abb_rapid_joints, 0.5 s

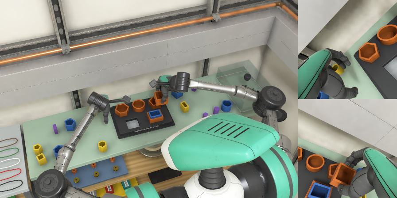R joints 108 37 -79 104 -124 83 -100, 616 -59 934, 11 15 -98, 98 -18 8, 44, tips 15 16 124, 23 75 125, 6 75 125, -10 42 56, -22 42 51. L joints 98 51 -72 99 65 -72 36, 635 183 888, 0 0 -100, -98 20 -1, 55, tips 15 -12 124, 24 -82 125, 6 -82 126, -10 -40 66, -21 -39 59. Torso joints 132. Base. Camera -303 346 1975, 64 -24 -73, -36 -93 0
T_ROB_R: MoveAbsJ [108.1,36.6,-79.2,103.8,-124.4,82.8,-100.5], vmax, fine, tool0;
T_ROB_R: g_MoveTo 44.0;
T_ROB_R: Set_thumb [15.1,16.1,124.4];
T_ROB_R: Set_index [23.2,75.1,125.2];
T_ROB_R: Set_middle [6.0,75.1,125.0];
T_ROB_R: Set_ring [-10.1,42.5,56.2];
T_ROB_R: Set_little [-21.7,41.6,51.3];
T_ROB_L: MoveAbsJ [97.9,51.4,-71.9,99.2,65.2,-71.6,36.3], vmax, fine, tool0;
T_ROB_L: g_MoveTo 55.0;
T_ROB_L: Set_thumb [15.1,-11.6,124.4];
T_ROB_L: Set_index [24.0,-81.6,125.4];
T_ROB_L: Set_middle [6.0,-81.5,125.6];
T_ROB_L: Set_ring [-9.8,-40.3,66.2];
T_ROB_L: Set_little [-21.4,-38.8,59.5];
Set_torso [132.3];
Set_base [0.0,0.0,0.0];

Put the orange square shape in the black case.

T_ROB_R: MoveAbsJ [107.1,20.4,-82.3,98.1,-128.5,83.3,-94.1], vmax, fine, tool0;
T_ROB_R: g_MoveTo 29.2;
T_ROB_R: Set_thumb [17.4,48.3,115.9];
T_ROB_R: Set_index [21.7,57.5,121.2];
T_ROB_R: Set_middle [5.5,58.5,120.0];
T_ROB_R: Set_ring [-10.2,42.7,55.8];
T_ROB_R: Set_little [-21.2,41.3,51.7];
T_ROB_L: MoveAbsJ [95.0,58.1,-67.7,85.7,76.8,-65.5,10.4], vmax, fine, tool0;
T_ROB_L: g_MoveTo 55.1;
T_ROB_L: Set_thumb [15.3,-11.3,124.4];
T_ROB_L: Set_index [24.0,-81.5,125.4];
T_ROB_L: Set_middle [6.0,-80.9,125.6];
T_ROB_L: Set_ring [-9.9,-40.3,65.6];
T_ROB_L: Set_little [-21.2,-38.8,59.5];
